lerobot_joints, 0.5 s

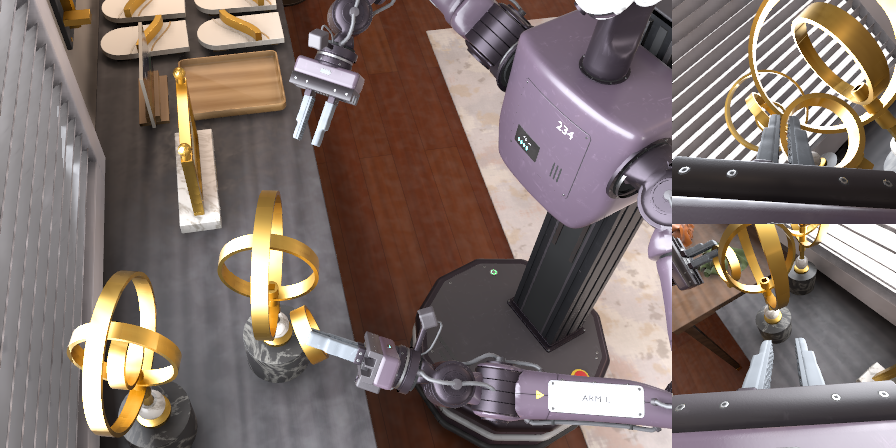R joints 138 78 -105 128 -59 11 -65, 503 -199 352, 63 46 -63, 59 -81 0, 24. L joints 48 57 -63 102 16 10 -161, 655 108 282, 71 -67 22, -33 -58 -74, 8. Torso joints 631. Camera 875 539 1223, -30 -51 -81, -87 49 1
{"right_j1.pos": 138.0, "right_j2.pos": 77.9, "right_j3.pos": -104.7, "right_j4.pos": 128.1, "right_j5.pos": -59.5, "right_j6.pos": 10.5, "right_j7.pos": -64.9, "right_grip.pos": 21, "left_j1.pos": 48.3, "left_j2.pos": 57.4, "left_j3.pos": -63.4, "left_j4.pos": 102.1, "left_j5.pos": 16.0, "left_j6.pos": 9.9, "left_j7.pos": -161.0, "left_grip.pos": 7, "t1.pos": 631.5}

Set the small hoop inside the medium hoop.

{"right_j1.pos": 138.1, "right_j2.pos": 77.9, "right_j3.pos": -104.7, "right_j4.pos": 128.2, "right_j5.pos": -59.5, "right_j6.pos": 10.5, "right_j7.pos": -64.8, "right_grip.pos": 21, "left_j1.pos": 48.2, "left_j2.pos": 55.1, "left_j3.pos": -63.2, "left_j4.pos": 100.6, "left_j5.pos": 18.1, "left_j6.pos": 12.5, "left_j7.pos": -162.1, "left_grip.pos": 0, "t1.pos": 631.5}
